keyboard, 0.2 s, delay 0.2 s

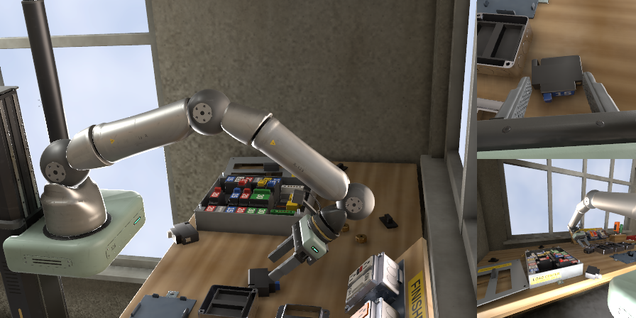R 34 650 1043, -77 64 3, 3 -1 100, 64. Camera 703, -3 36 93, 100 7 0

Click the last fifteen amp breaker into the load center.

> d1 f16
